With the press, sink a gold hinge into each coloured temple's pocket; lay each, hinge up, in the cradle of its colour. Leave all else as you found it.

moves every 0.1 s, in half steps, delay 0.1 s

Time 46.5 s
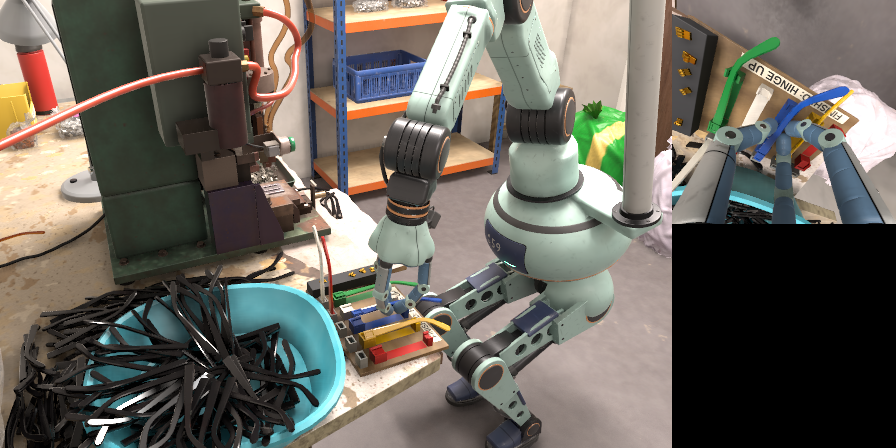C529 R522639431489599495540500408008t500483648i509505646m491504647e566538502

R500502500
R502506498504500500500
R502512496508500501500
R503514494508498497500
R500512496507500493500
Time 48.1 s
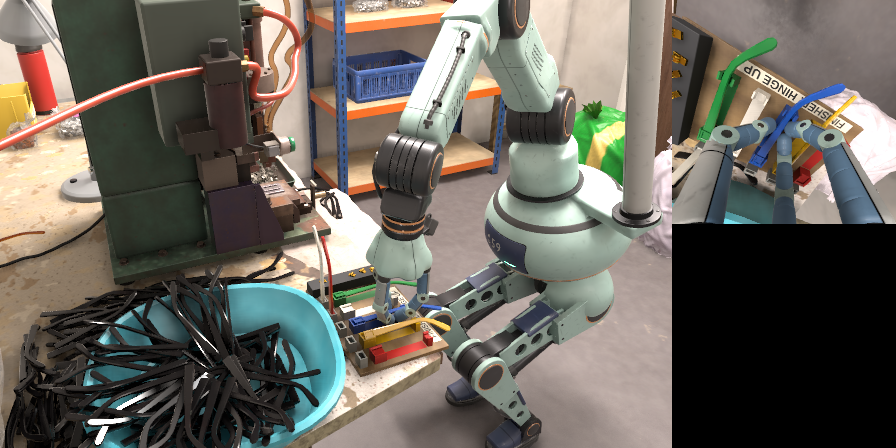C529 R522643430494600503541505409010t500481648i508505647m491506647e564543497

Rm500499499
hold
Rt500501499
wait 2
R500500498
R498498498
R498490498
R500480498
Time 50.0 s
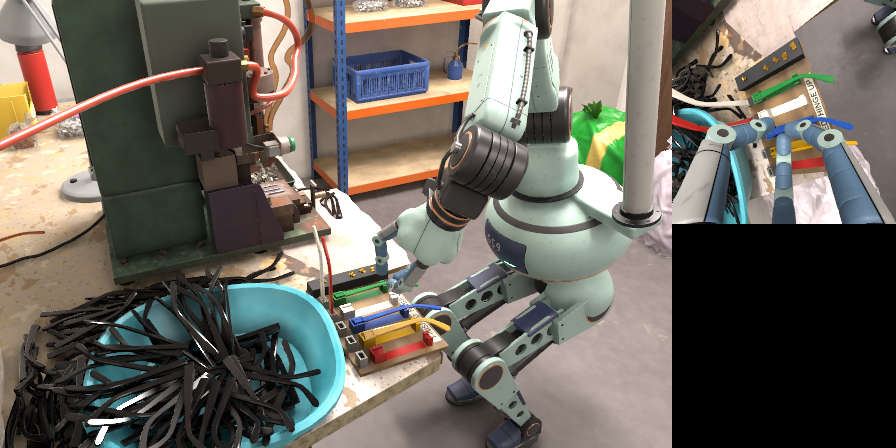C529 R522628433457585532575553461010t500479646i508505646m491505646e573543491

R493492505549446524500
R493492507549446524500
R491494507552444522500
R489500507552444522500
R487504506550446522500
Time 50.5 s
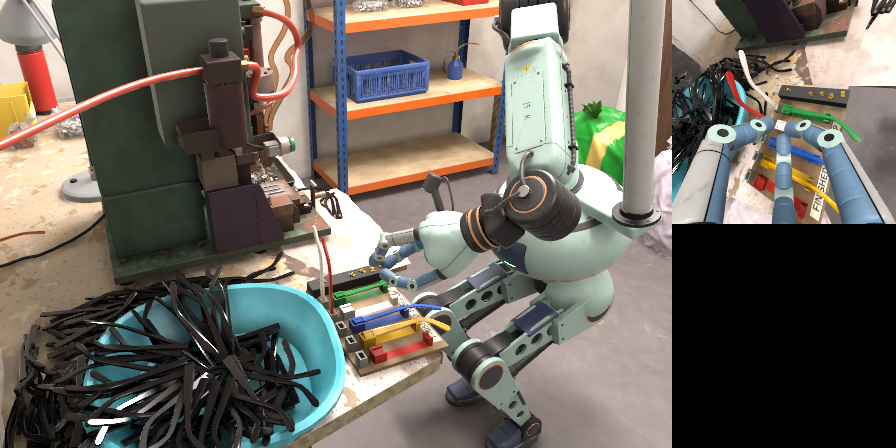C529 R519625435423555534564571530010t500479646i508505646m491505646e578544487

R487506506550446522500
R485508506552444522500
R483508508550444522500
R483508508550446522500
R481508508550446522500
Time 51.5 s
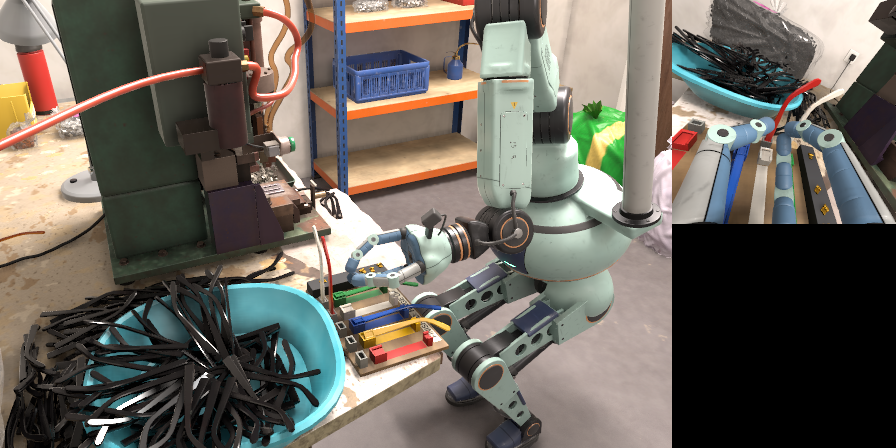C529 R507630437406512468469509595010t500479646i508505646m491505646e569543493

R482506496508492503500
R490500497
hold
hold
hold
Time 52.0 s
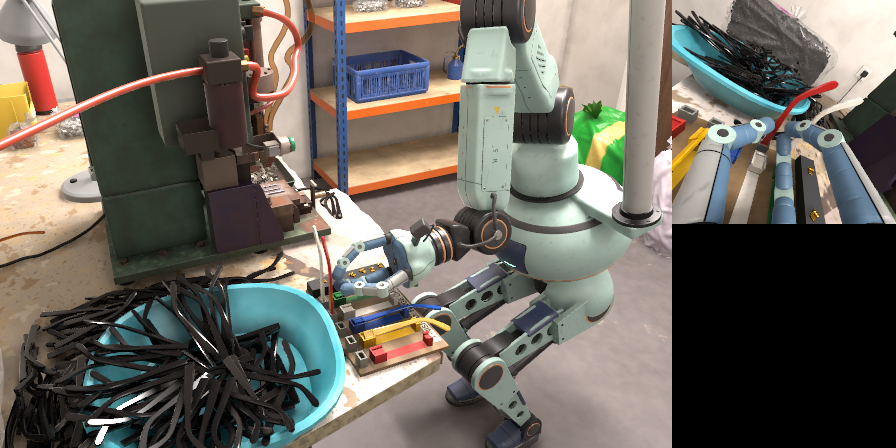C529 R503632436409512461460499592010t500479646i508505646m491505646e566544494

R492500497
R484502496500498498500
R480502496
R481500494
R489502493
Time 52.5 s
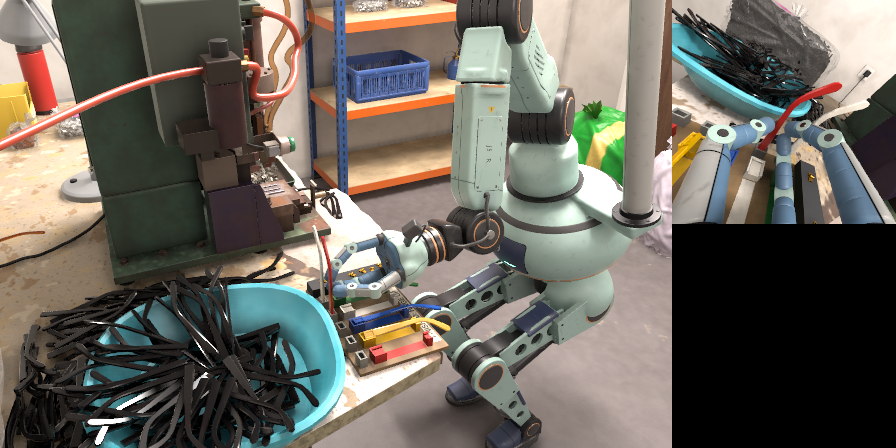C529 R500632435409513460460500592010t500479646i508505646m491505646e565545495

R497502496
R500500498
hold
hold
Rt500502501
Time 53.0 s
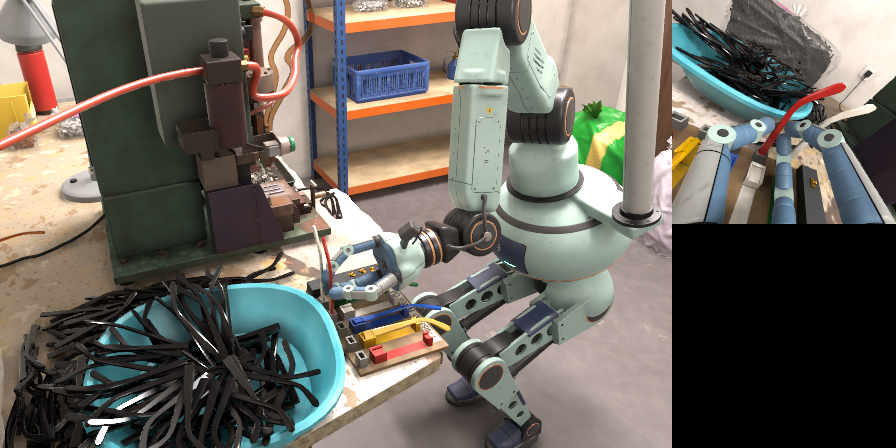C529 R499632434409513460460500592010t500479646i508505646m491505646e564545494

Rt500503500
hold
Rt500503500
hold
Rt500503500
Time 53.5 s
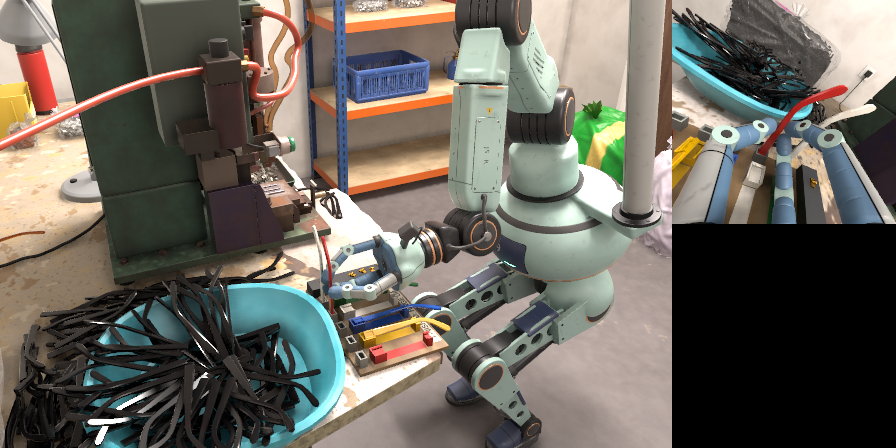C529 R499632434409513460460500591009t500482647i508505646m491505646e564545494

Ri501500500
Rt500503500m501499500
Ri502499500
hold
Rt500503499i501498500m501498500
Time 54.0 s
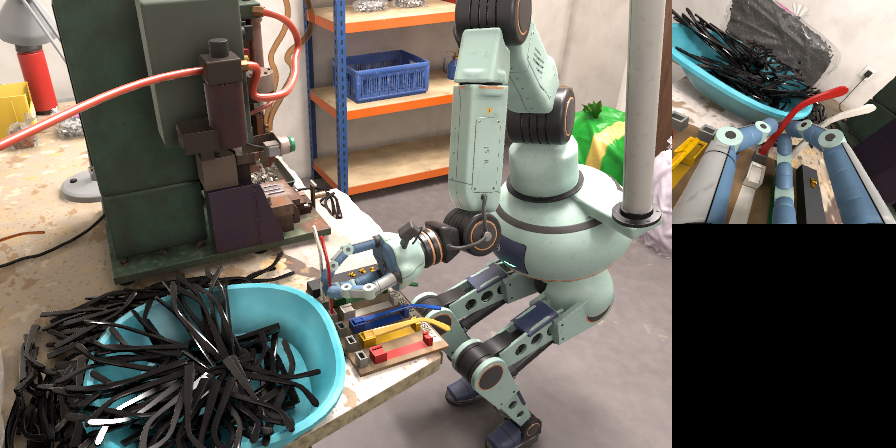C529 R499632434409513460460500591009t500483648i509506647m492505647e564545494

Ri500497500
R500498500
R500488500
R500476500
R500470500
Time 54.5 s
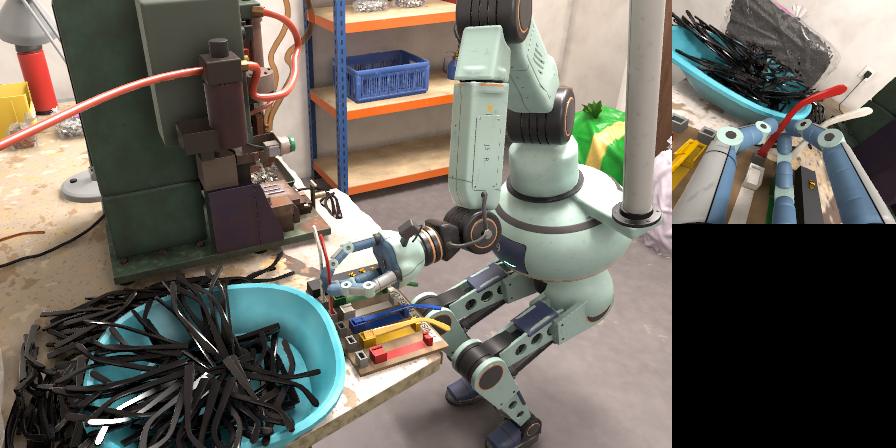C529 R499630434409513460460500591008t500483648i509505647m492505647e564544495

R500472500
R500482500
hold
hold
R506496501496504500500
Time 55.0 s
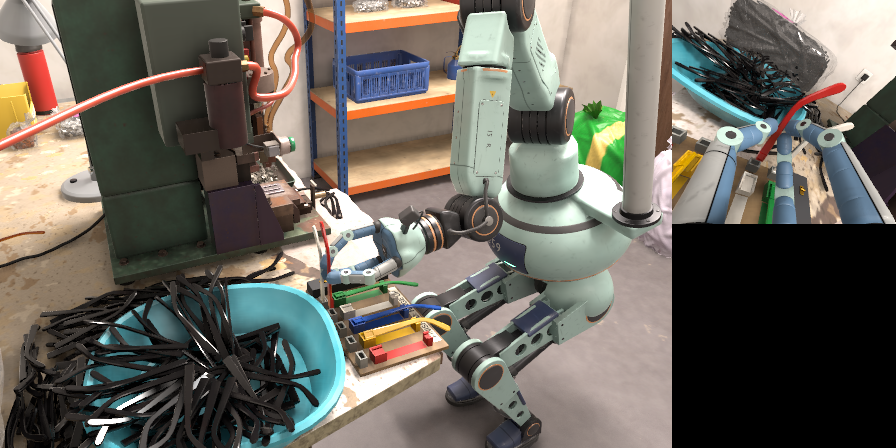C529 R499626434409513460460500591008t500483648i509505647m492505647e566541498

R514492502490510497500
R528488501481522492500
R540488501469534486500
R547490494460544483500
R544494487456550480500
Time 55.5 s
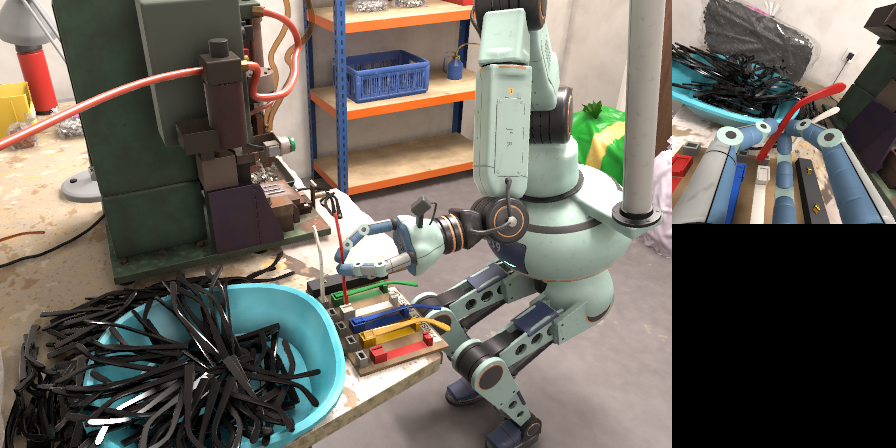C529 R505623435404514476479519596008t500483648i509504647m492505647e571540495

R538498485454552480500
R532498482452554480500
R531500480450554478500
R530498482452554478500
R528498483452552480500
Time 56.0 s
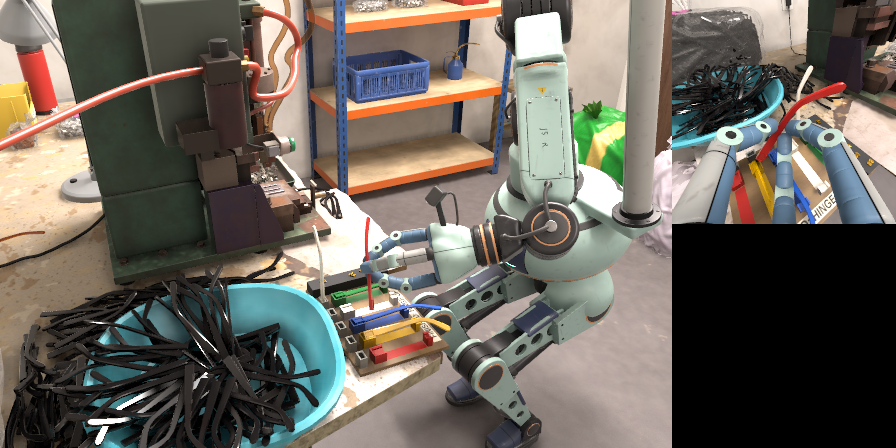C529 R515623431406531514531558575008t500483648i509504647m492505647e579544487

R526498483452552480500
R525500481452552478500
R523502481452552478500
R517508478452552478500
R513512477452552478500
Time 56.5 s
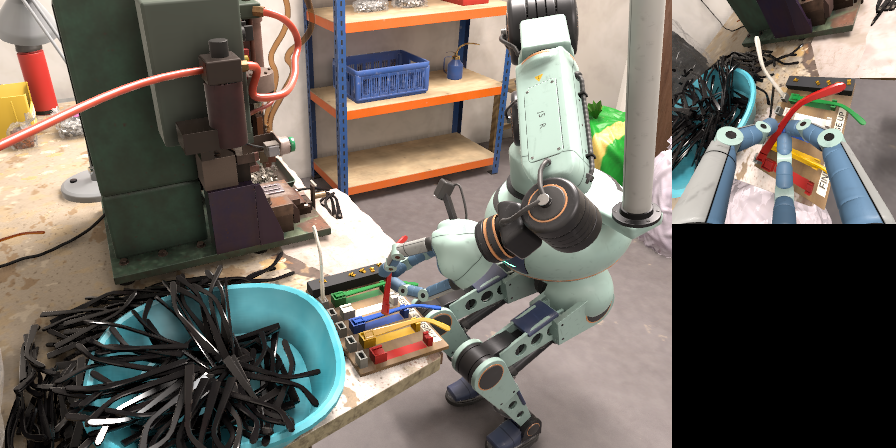C529 R523624427428560536568570519008t500483648i510504647m492505647e580548482

R511516477452552480500
R511516477452552480500
R511514477452552478500
R511514477450552478500
R509516479452550480500
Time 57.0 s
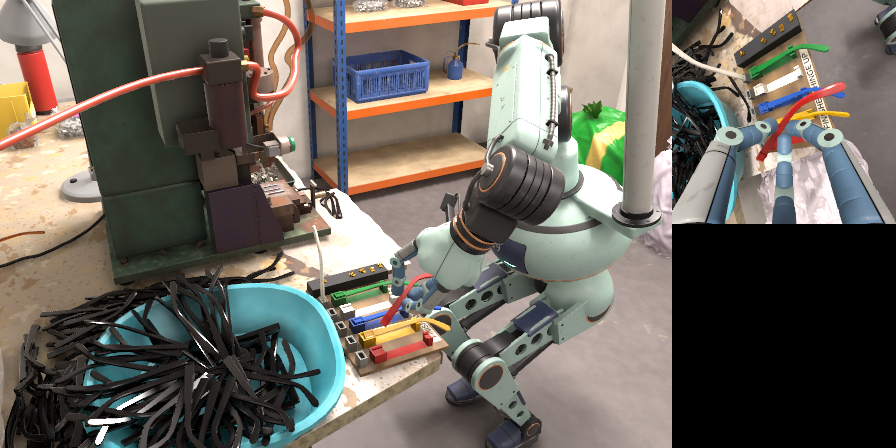C529 R527629420460587530574550454008t500483648i510504647m492505647e575552481

R508518481452550478500
R504524484452550478500
R497524490454548480500
R497526494466538484500
R499528496475526489500
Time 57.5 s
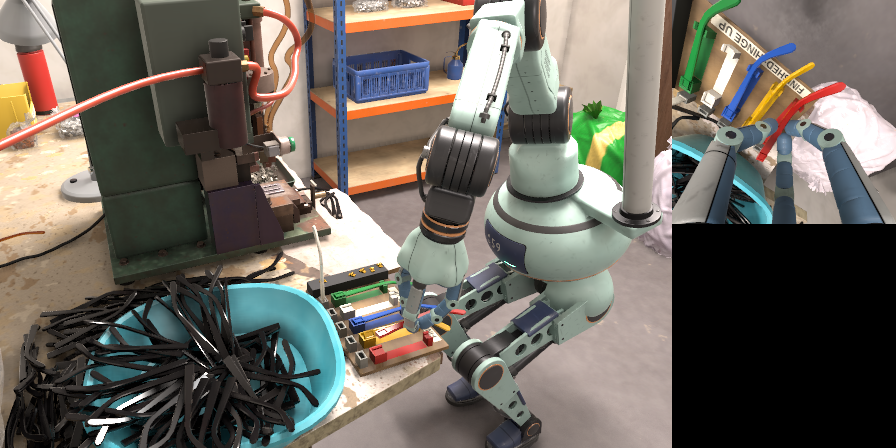C529 R529635415485599502547509412008t500483648i510504647m492505647e570546489

R498524498487512494500
R498514500
R500508500
R500504500500500500500
hold
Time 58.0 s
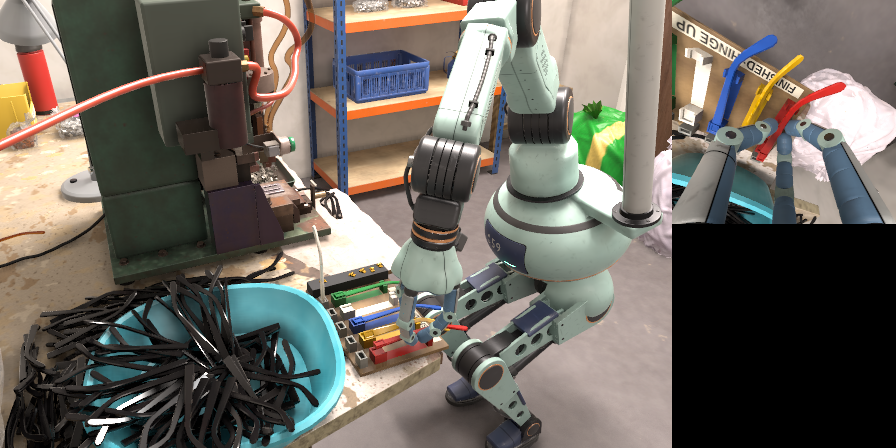C529 R529640414489599495540500408008t500483648i510504647m492505647e568545491

hold
R502504498502502498500
R502510498504502497500
R500512496505502495500
R498510498505500493500
R498510500503500492500
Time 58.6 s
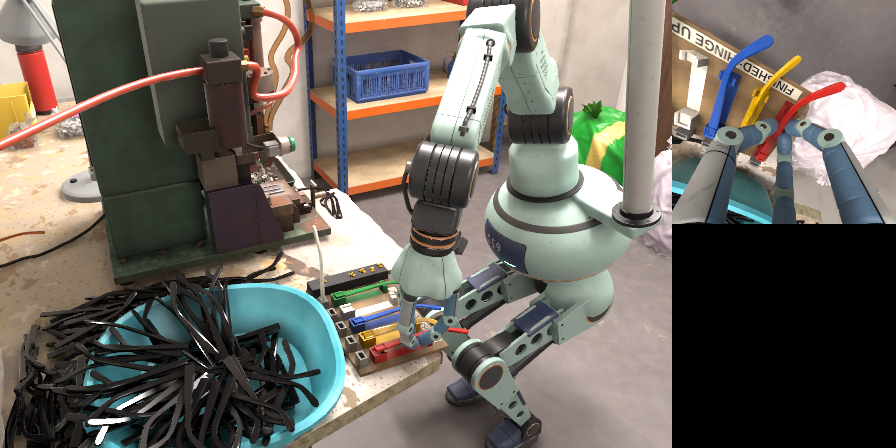C529 R529641414491600498538501408008t500483648i510504647m492505647e567548490

R500508500503500492500
hold
R500502500
hold
hold
Rt500498500i498501499m498500500
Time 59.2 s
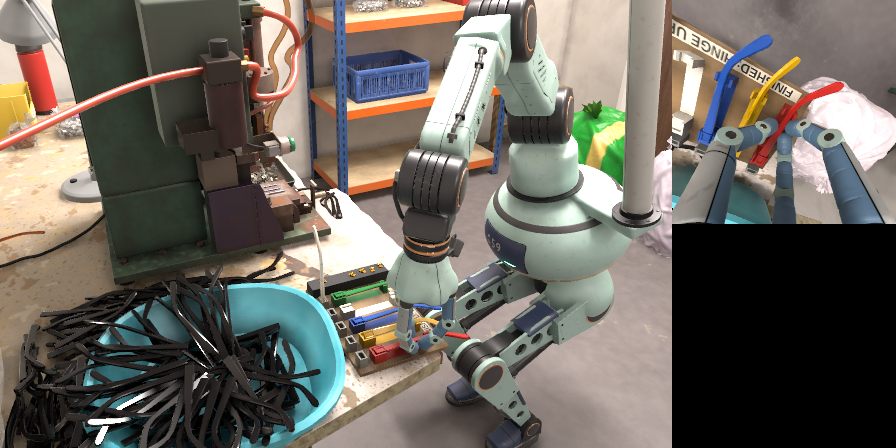C529 R529643414496600500539501408008t500483648i510505647m492505647e566550488

Ri498502499
Rt500498500i498502499m497499500
Rt500498500i499500500
Ri501499500m500499499
Rt500498499m501500499
Rt500498499
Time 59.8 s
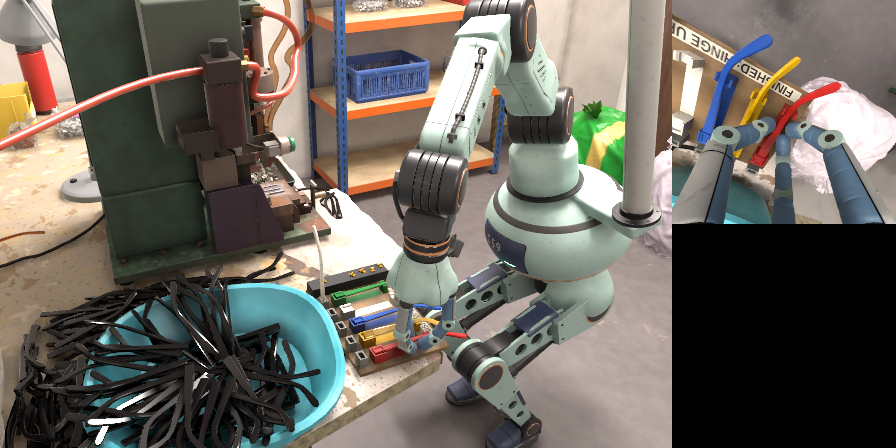C529 R529643414496600500539501408011t500480648i508506646m490505647e566550488

Rt500497500m501500500
hold
Rt500500499
Rt500501499
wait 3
R498498498
R499490496
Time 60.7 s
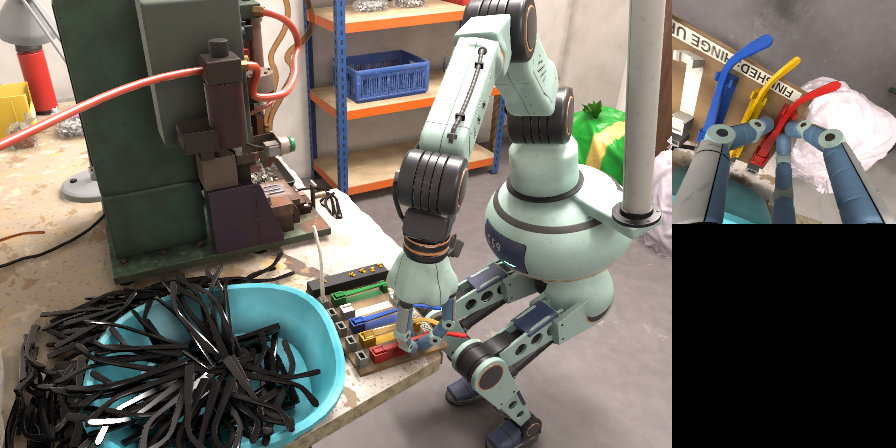C529 R529643414496600500539501408012t500478647i508505646m491505647e566550488

R498480498
R500468500502496502500t500501500
R503462504507490505500
R505464511519476512500
R502468516530460520500
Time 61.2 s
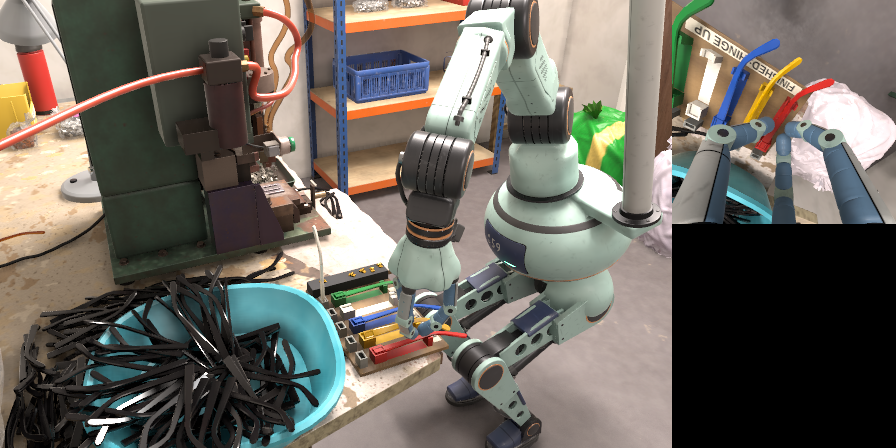C529 R529635414493600504544506410011t500479647i508505646m491505647e567549488

R502474520537450525500
R501478522543444527500
R497482526545444526500
R491484527547444524500
R486486529549446524500
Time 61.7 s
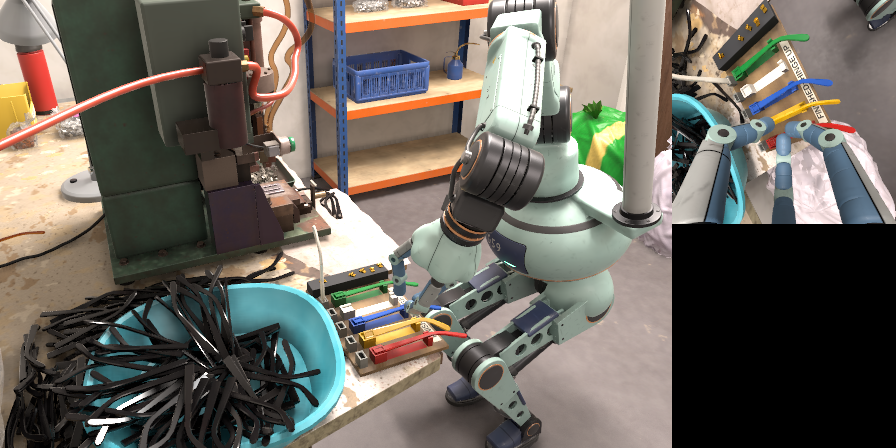C529 R528629421464589528573546450011t500479647i508505646m491505647e573550484

R484490530551444524500
R484490530550446522500
R482490530552446522500
R480494530550446522500
R480500532550446522500
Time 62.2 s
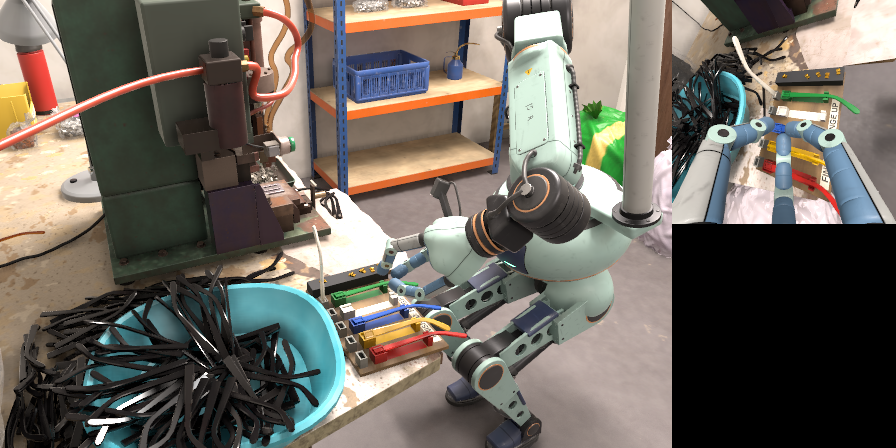C529 R522625430429561536569570518011t500479647i508505646m491505647e578548483

R478502534550446522500
R474504535551444524500
R471508537551444524500
R474506535550446522500
R474508535552446522500
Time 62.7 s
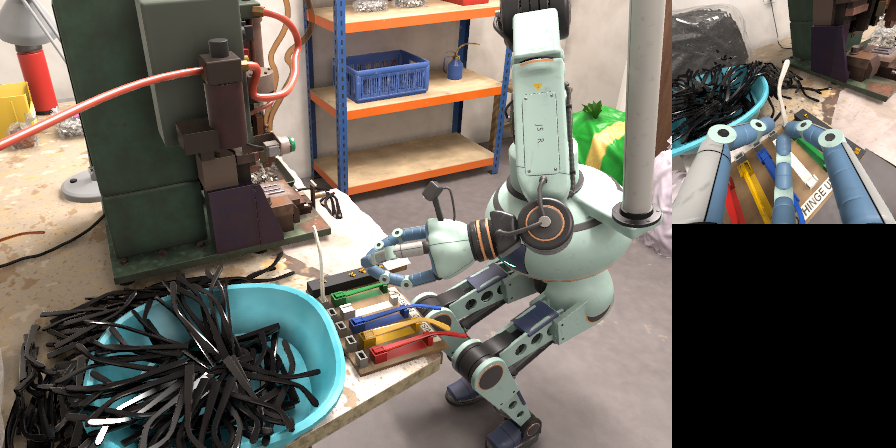C529 R514625438406530514529558576011t500479647i508505646m491505647e578543488

R470508535552444522500
R466514528552448519500
R463518520552454517500
R461522507547464514500
R462522499537476509500
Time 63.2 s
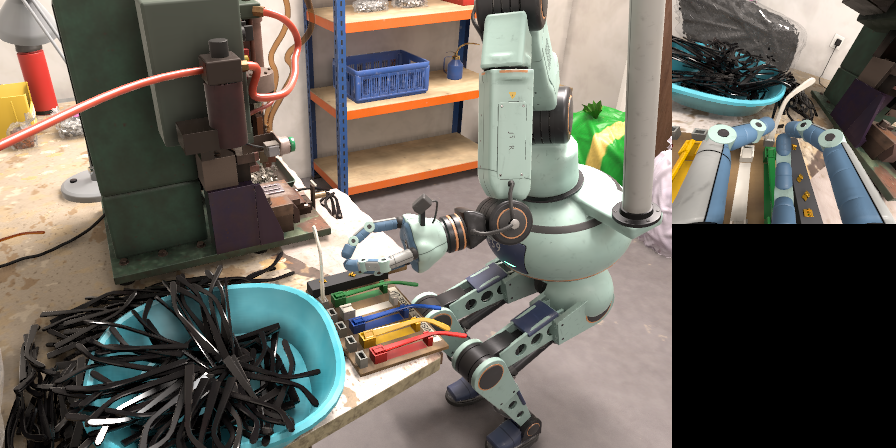C529 R505628445404515478480514597011t500479647i508505646m491505647e571540495

R472514497522488505500
R482506496
R490502497502498500500
hold
hold
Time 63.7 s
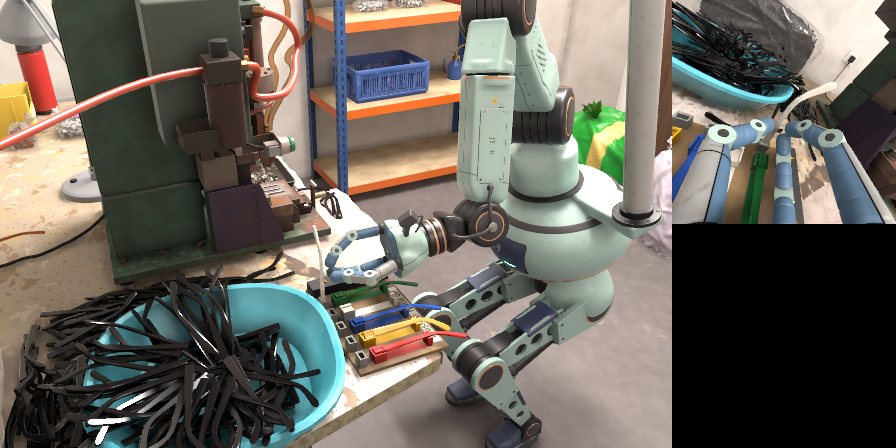C529 R500631444405516472471499596011t500479647i508505646m491505647e566542496

hold
R492500499
R484502498498500500500
R478502495
R480502496
R488502497
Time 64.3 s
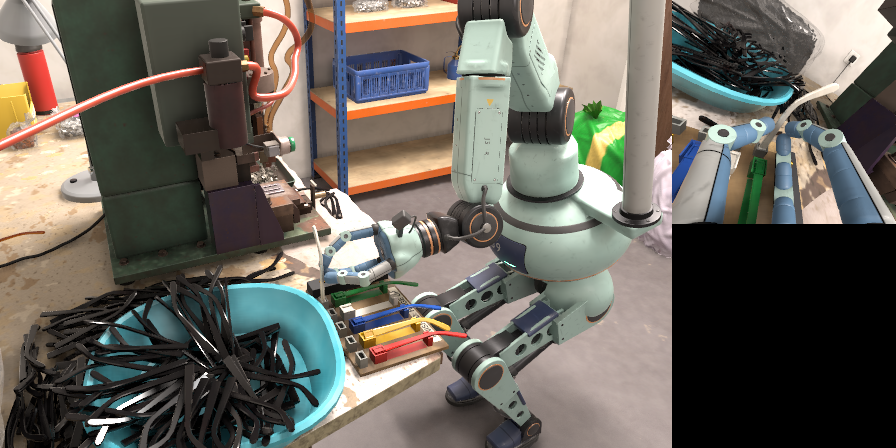C529 R497631443405516472471500596011t500479647i508505646m491505647e565543497

R497502496
hold
R500500500
hold
R500500500
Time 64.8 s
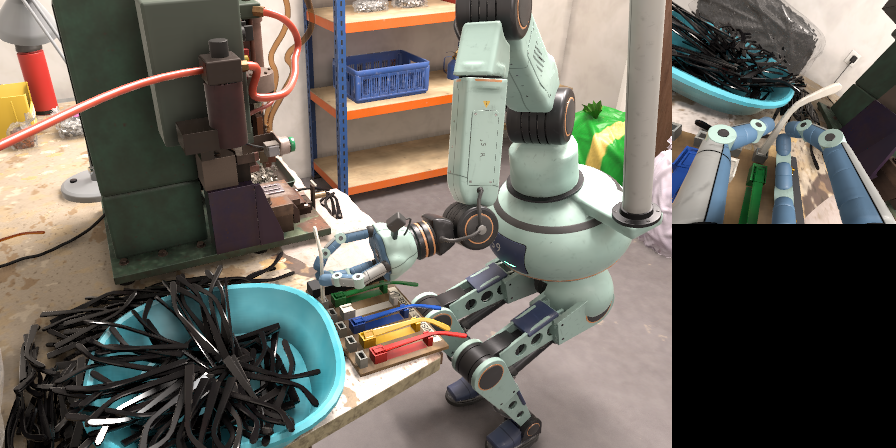C529 R495632442405516472471500596011t500479647i508505646m491505647e564543496

Rt500502501
Rt500503500
hold
Rt500504499
Rt500503500
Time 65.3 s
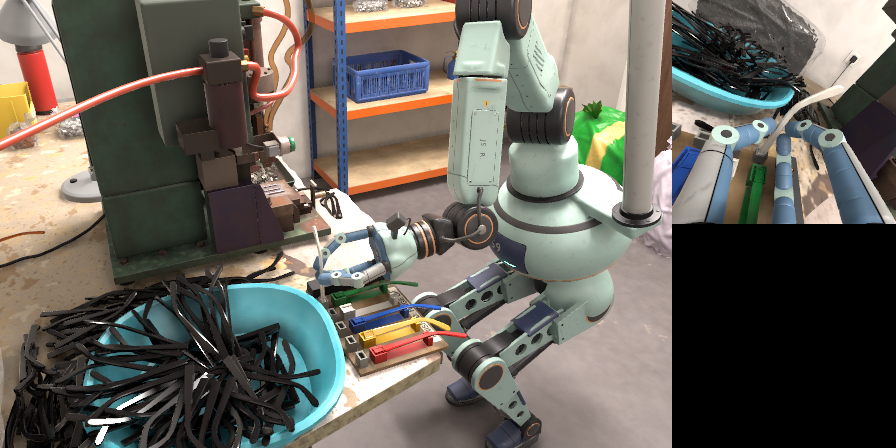C529 R495631442405516472471500596010t500481647i508505646m491505647e564543496

Rm501500500
Rt500503500
hold
Rt500504499i500499500m501498499
Rt500503499i499498500
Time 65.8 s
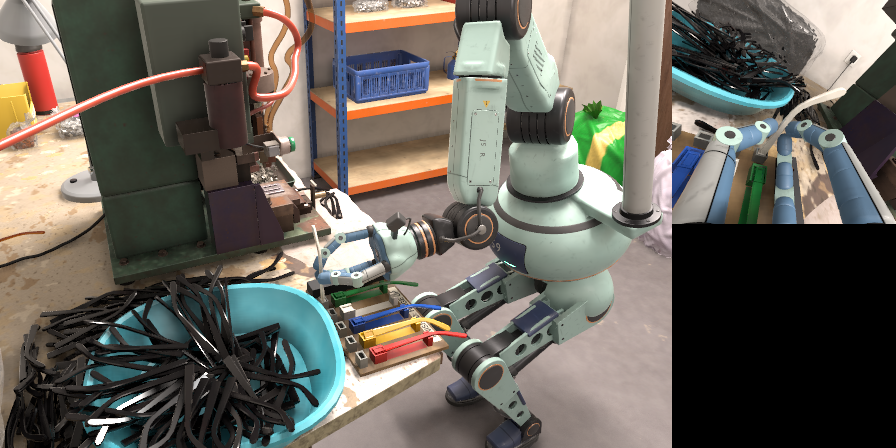C529 R495632442405516472471500596008t500484648i509506646m492506647e564543496

Ri500497500m500497499
hold
hold
R500488500
R500474500
R500468500
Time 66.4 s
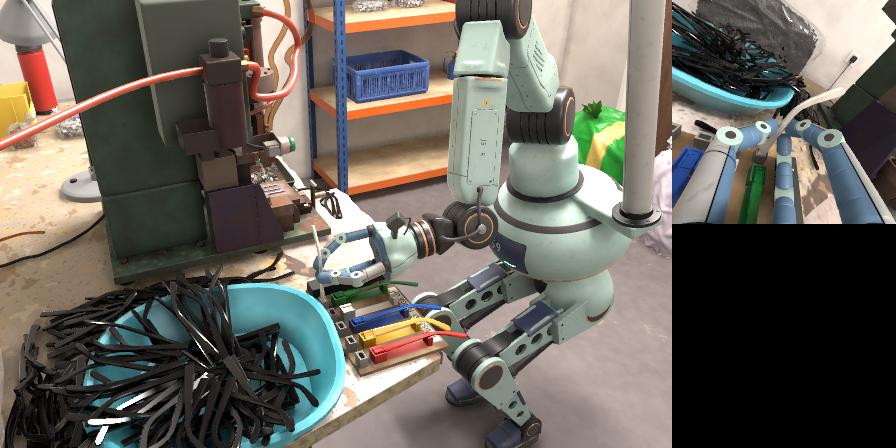C529 R495631442405516472471500596008t500484648i509505647m491505647e565543497

R500472500
R500482500
hold
hold
hold
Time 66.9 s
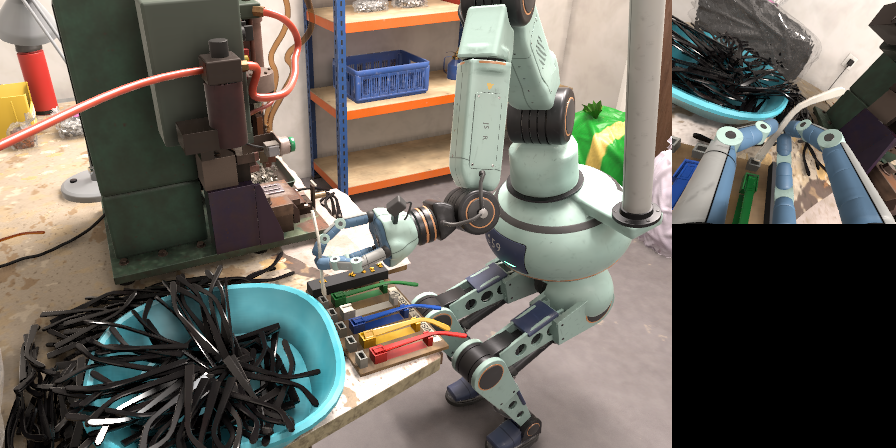C529 R495625442405516472471500596008t500484648i509505647m491505647e567539500

hold
R506496501496502500500
R516492504488504499500
R534490506474514495500
R546492506463524491500
R544494503455536486500
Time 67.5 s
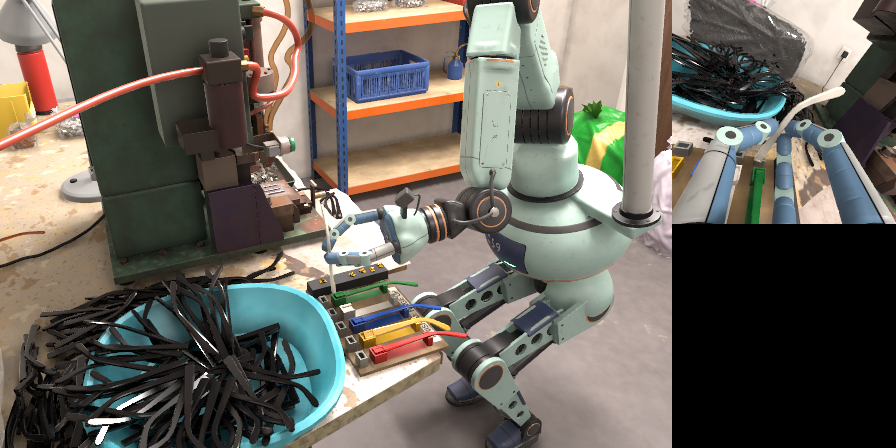C529 R500623444404515477479515597008t500484648i509505647m491505647e569538500

R534496500450548482500
R529498497448554480500
R527500495448558478500
R523498497450556478500
R523496497448556478500
